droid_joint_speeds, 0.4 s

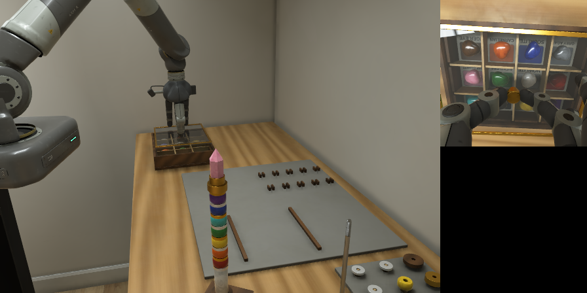R joints -47 41 15 93 -28 56 -50, 376 500 100, 0 -1 -100, -22 98 -1, 14, tips 0 -20 175, 30 97 176, 0 17 178, -30 95 176. Torso joints 745. Base. Camera 555 -752 486, -3 94 -35, 100 2 -3

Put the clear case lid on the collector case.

[-0.01, 0.02, 0.00, -0.01, 0.00, 0.00, 0.01, 1.00, 0.000, 0.000, 0.000, 0.000, 0.000, 0.000, 0.000, 0.000, 0.000, 0.000, 0.000, 0.000, 0.000, 0.000, 0.000, 0.000]
